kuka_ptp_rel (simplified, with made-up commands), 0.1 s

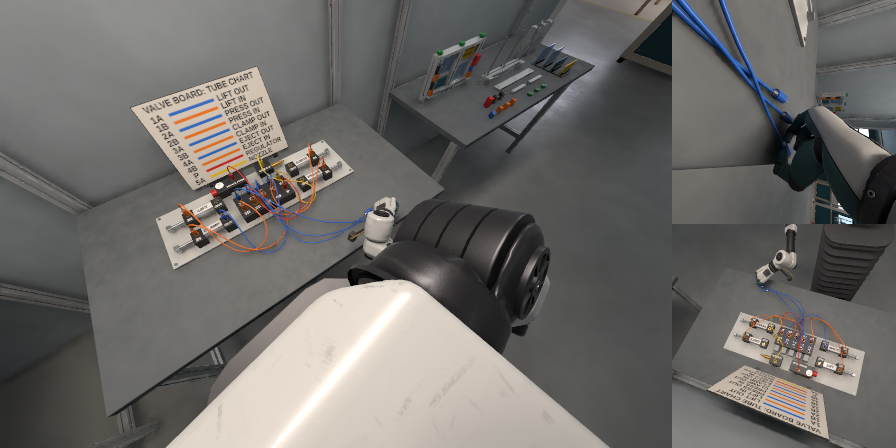R joints -34 28 107 -30 -71 48, 196 -493 0, -34 -51 -79, 83 -56 0, 2, tips 18 34 106, 18 59 107, 7 43 67, -10 40 59, -21 39 54. Torso joints 429. Base. Head -45 60. Camera 37 -51 695, 35 -35 -87, -71 -71 0

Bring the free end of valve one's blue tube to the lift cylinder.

GRIP(0.0)
